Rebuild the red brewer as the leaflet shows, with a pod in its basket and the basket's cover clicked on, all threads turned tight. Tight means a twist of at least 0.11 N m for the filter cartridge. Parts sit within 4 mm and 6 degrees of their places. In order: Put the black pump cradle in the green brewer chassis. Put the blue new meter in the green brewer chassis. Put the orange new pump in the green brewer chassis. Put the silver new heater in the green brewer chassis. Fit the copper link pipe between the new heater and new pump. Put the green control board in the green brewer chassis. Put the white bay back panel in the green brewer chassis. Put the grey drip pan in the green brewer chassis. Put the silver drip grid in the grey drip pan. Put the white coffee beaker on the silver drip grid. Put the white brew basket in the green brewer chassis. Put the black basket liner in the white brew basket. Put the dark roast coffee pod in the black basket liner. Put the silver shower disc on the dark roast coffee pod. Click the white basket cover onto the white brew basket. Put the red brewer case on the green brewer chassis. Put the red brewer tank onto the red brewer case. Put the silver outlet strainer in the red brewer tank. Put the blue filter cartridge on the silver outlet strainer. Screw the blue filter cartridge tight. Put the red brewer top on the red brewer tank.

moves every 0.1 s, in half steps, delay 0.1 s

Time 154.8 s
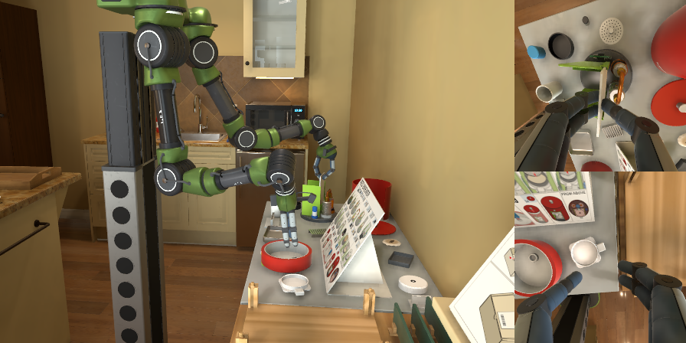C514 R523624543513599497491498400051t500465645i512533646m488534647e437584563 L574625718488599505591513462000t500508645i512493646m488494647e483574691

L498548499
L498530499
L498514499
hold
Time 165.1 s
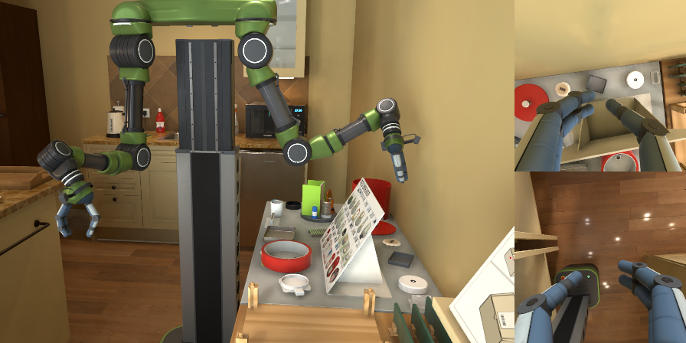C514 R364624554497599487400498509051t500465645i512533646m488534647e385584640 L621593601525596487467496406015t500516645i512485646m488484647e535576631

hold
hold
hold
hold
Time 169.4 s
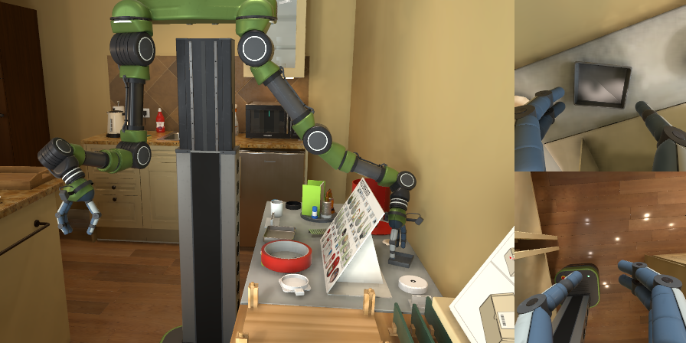C514 R365622554497599487400498509051t500465645i512533646m488534647e385582640 L622660602504600497449500414101t500560646i512442647m488442647e553564628

L498524504
hold
hold
L497500501
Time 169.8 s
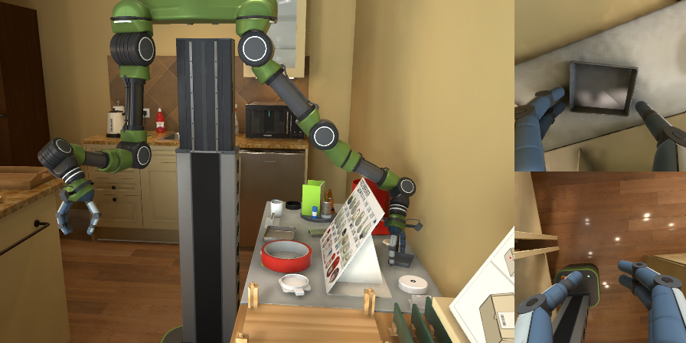C514 R365622554497599487400498509051t500465645i512533646m488534647e385582640 L622665602504600497449500414101t500560646i512442647m488442647e558560627

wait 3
Lt500496500i500504500m500504500
hold
Lt500496500i500504500
Lt500496500i500504500m500504500
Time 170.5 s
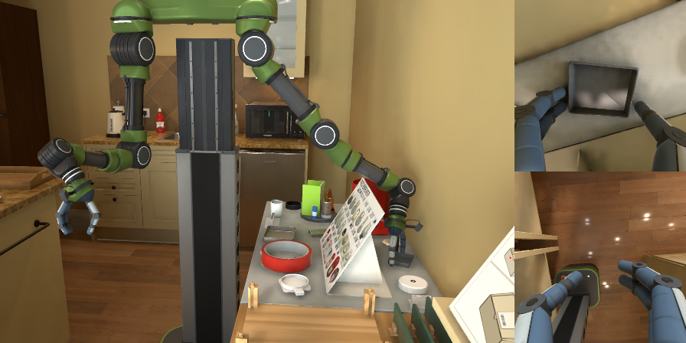C514 R365622554497599487400498509051t500465645i512533646m488534647e385582640 L622665602504600497449500414096t500557646i512444647m488444647e558560627

Lt500496500i500504500m500504500
Lt500496500i500504500m500504500
Lt500496500i500504500m500504500
Lt500496500i500504500m500504500
Lt500499500i500504500m500504500
Lt500497500i500502500m500502500
Lt500490500i500507500m500507500
Lt500483499i500511500m500511500
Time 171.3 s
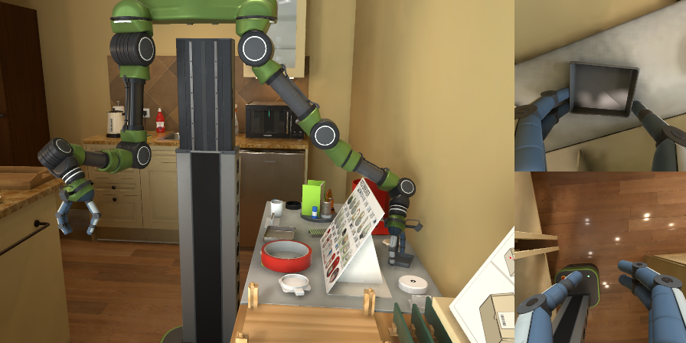C514 R365622554497599487400498509051t500465645i512533646m488534647e385582640 L622665602504600497449500414084t500551645i512450647m488450647e558560627

L499492502t500482499i500513500m500513500
L499482502t500481499i500515500m500515500
L499460502i500516499m500516499
L499430502
L496400503
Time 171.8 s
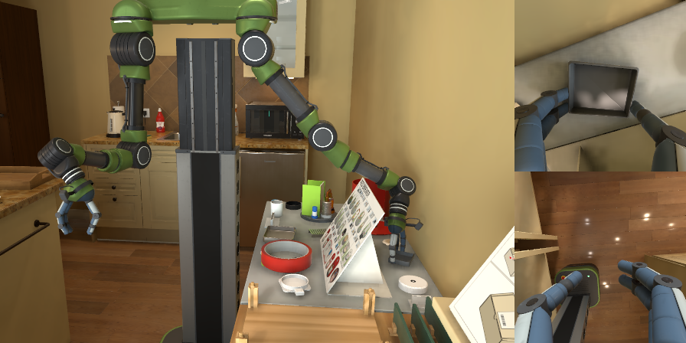C514 R365622554497599487400498509051t500465645i512533646m488534647e385582640 L622663601504600497449500414082t500549645i512451647m488451647e556562628

L496378503
L496366503
L498360504
L496358503498500499500
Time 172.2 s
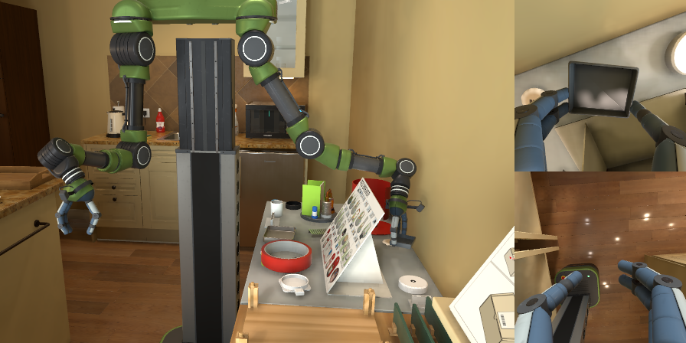C514 R365622554497599487400498509051t500465645i512533646m488534647e385582640 L622645601505600497449500414081t500549645i512451647m488451647e545569629

L495358502499498497500
L484360496496496489500
L466364487491492478500
L441372479486492470500
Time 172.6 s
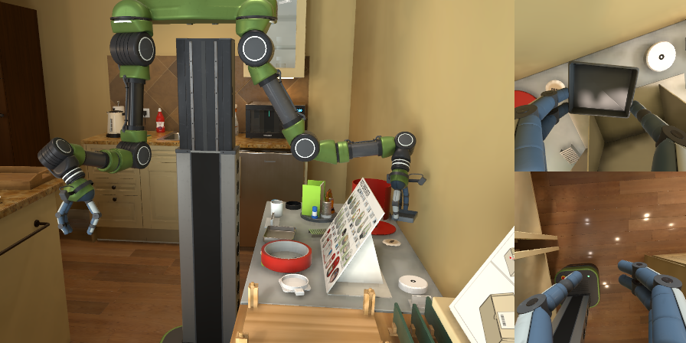C514 R365622554496599487400498509051t500465645i512533646m488534647e385582640 L622622601507600497450501413081t500549645i512451647m488451647e541572629

L421382469481496468500
L407390462479502471500
L402398459476508472500
L396412454476514477500
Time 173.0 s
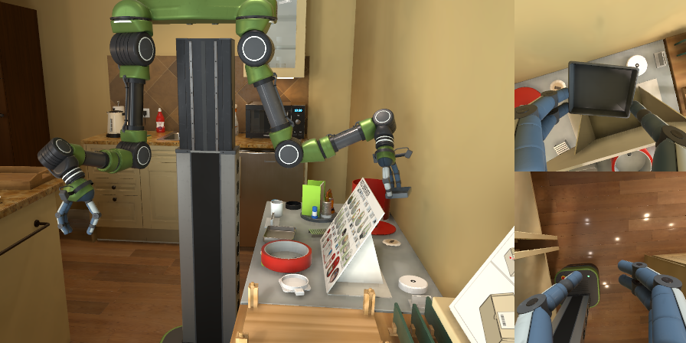C514 R365622554497599487400498509051t500465645i512533646m488534647e385582640 L609599595526595486452501412081t500549645i512451647m488451647e522579631

L388430452479520480500
L381454447481528484500
L376474444487534487500
L374490443490536488500
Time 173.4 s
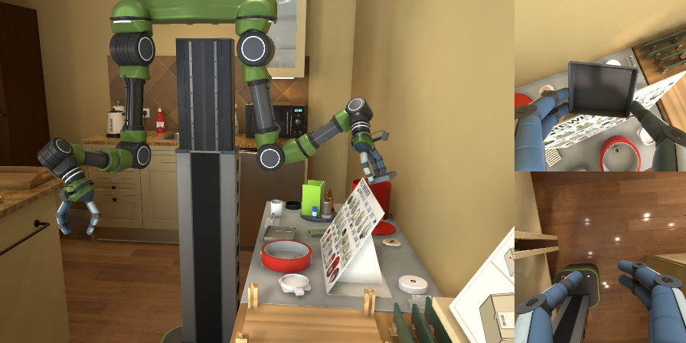C514 R365622554496599487400498509051t500465645i512533646m488534647e385582640 L594589588535590474444497417081t500549645i512451647m488451647e511581632

L374496443492538489500
L374502443494540490500
L376504444497544492500
L380518446504546493500
